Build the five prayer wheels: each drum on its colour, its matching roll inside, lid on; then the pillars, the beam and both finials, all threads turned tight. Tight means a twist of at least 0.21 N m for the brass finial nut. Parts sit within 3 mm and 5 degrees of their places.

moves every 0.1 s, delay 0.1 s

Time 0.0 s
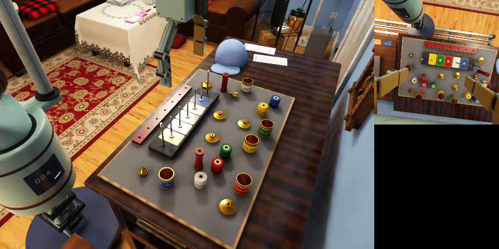C545 R499596404500600500549500587176e402446392

hold
R500500499
R500500498 B500500502
R500500496500501500500 B500500504
R500500494 B500500505
R501500492500502500500 B500500507
R501500490500502500500 B500500509
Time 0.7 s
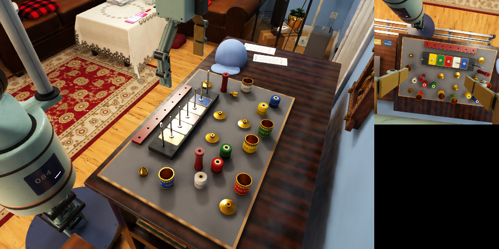C545 R499596404500600500549500587176e402446392

R501500489500502500500 B500500510
R501500487500502500500 B500500512
R501500485500503500500 B500500514
R501500484499503500500 B500500515
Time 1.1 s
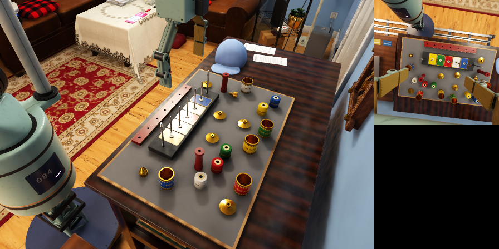C545 R499596404500600501549499587176e402446392

R501500482499503500500 B500500516
R502500481499504500500 B500500517
R502500479500504500500 B500500519
R501500478500504500500 B500500520
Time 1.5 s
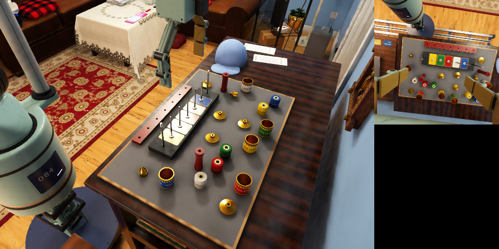C545 R499596404500600501549500587176e402446392

R501500477499504500500 B500500521
R502500477499504500500 B500500522
R502500476499505500500 B500500523
R502500474499505500500 B500500523
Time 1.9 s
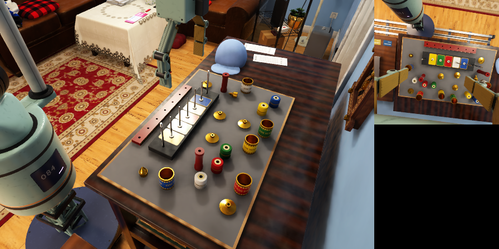C545 R499596404500600501549500587176e402446392

R501500474499505500500 B500500523
R502500474499505500500 B500500524
R502500473499505500500 B500500525
R502500473499505500500 B500500525
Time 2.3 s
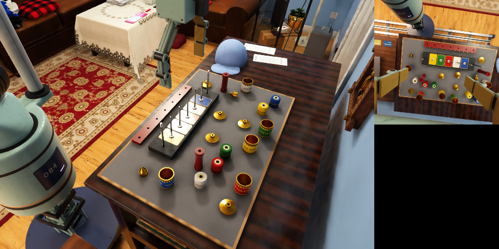C545 R499596403500600500549500587176e402446393

R501501473499505500500 B500500524
R501500474500505500500 B500500524
R501500474500505499500 B500500524
R502500474499505499500 B500500524
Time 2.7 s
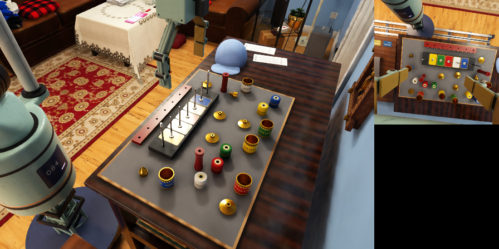C545 R499596403500600501550499587176e402445393

R502500475499504500500 B500500524
R502500476499504500500 B500500523
R501500476499504500500 B500500522
R501500477499504500500 B500500521
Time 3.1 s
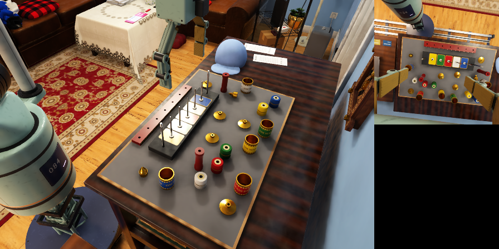C545 R499596403500600501549499587176e402445393

R502500478499504500500 B500500520
R502500479499504500500 B500500519
R501500480499504500500 B500500518
R501500482499504500500 B500500517
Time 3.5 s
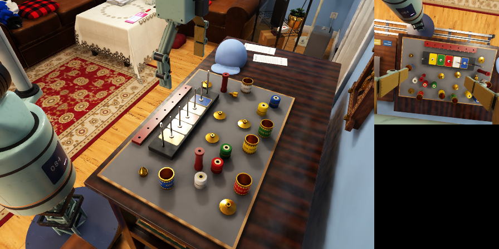C545 R499596403500600501549499587176e402445393

R501500483499503500500 B500500516
R501500485499503500500 B500500514
R501500487 B500500512
R501500489500502500500 B500500511
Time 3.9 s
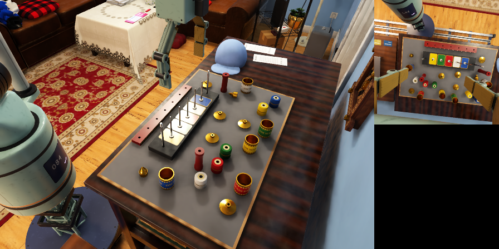C545 R499596403500600500549500587176e402445394

R501500490500502500500 B500500510
R501500491 B500500508
R500500494499501500500 B500500506
R500500496 B500500504
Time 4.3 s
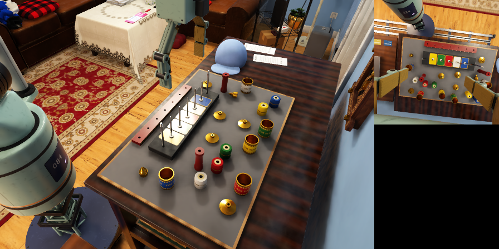C545 R499596403500600500549500587176e402445394

R500500498500501500500
hold
hold
hold
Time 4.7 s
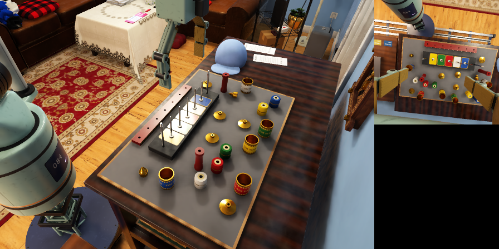C545 R499596403500600500550500587176e402445394

hold
hold
R502497497
R506495493
R513504485500503500500
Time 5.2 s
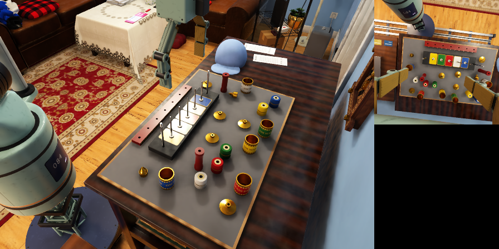C545 R500595402500600500550500587176e402445393

R520516477500507500500
R524523473500512500500
R522523474500516500490
R520522476499518499500
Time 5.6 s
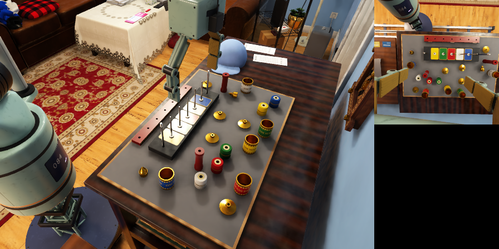C545 R510604390499600501566500575173e414450390

R520522477499518499476
R518520479499518499500
R518519479498518499480
R517518480498518499500
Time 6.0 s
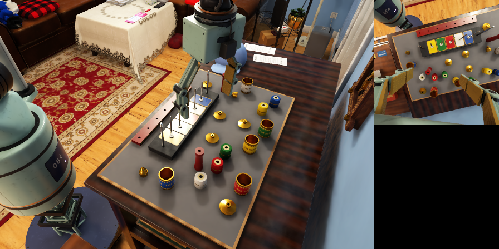C545 R517612382498600501582501557143e426455386

R517518481499518498472
R517518481499518498500
R515518482499517499471
R516518481499517499500
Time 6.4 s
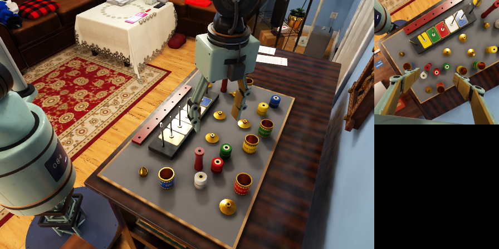C545 R526621373499600501595501530099e435460382

R517519480499518499472
R517518481499518499500
R517519480499518499479
R518520479499517499500
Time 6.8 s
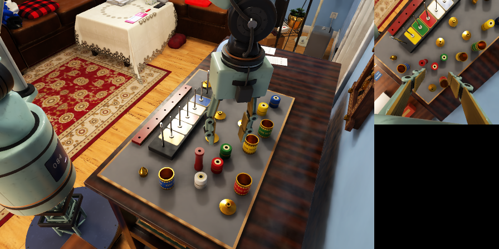C545 R533629364499600501600501503066e444466377

R519521478499517499493
R521523476499518499500
R521525476499517499500
R519528478499512499500
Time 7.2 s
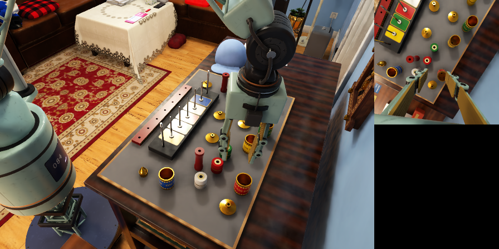C545 R541638356498600501598502480062e455475371

R515528482499506498500
R509522490
R503514497
R499506501
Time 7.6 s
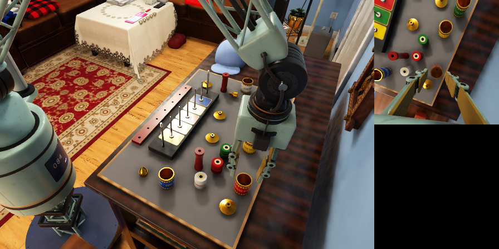C545 R545648351499600500597501475062e462482367

R499502501499500499500
R500499500
hold
R500500500
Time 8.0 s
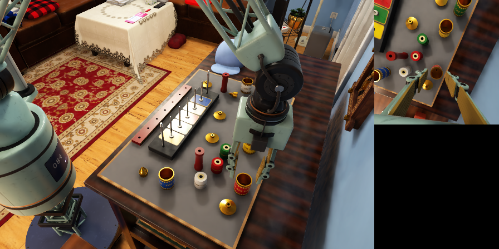C545 R545648351500600500597500474062e462482368

hold
R500504500
R500510500
R500516500
R500518500
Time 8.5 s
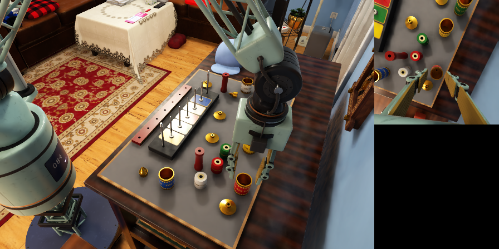C545 R545651351500600500597500474062e464483367

R500515500
R500511500
R500506500
hold
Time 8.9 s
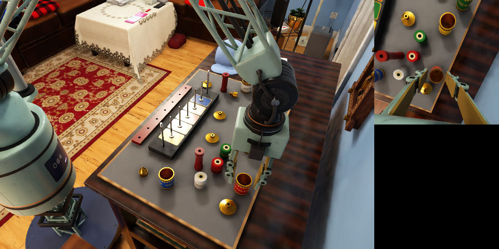C545 R545657351500600500597500474062e466486367

hold
R500499500500500500479
hold
R500500500
hold
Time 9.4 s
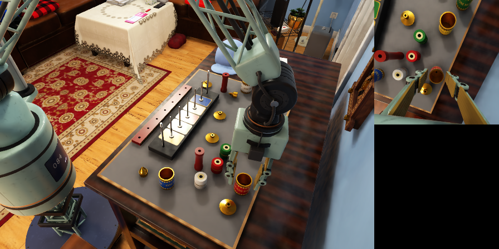C545 R545657351500600500597500474048e466486367

hold
hold
hold
hold
R499493501
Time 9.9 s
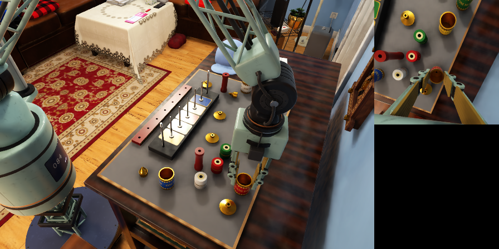C545 R545657351500600500597500474046e466486367

R498484504
R492474514
R487471525
R481473535
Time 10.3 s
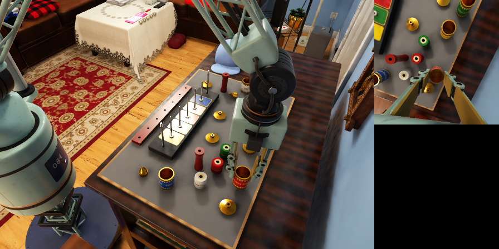C545 R542648356501600500597499474046e460479371

R478478541
R477482543
R476482543
R476483543
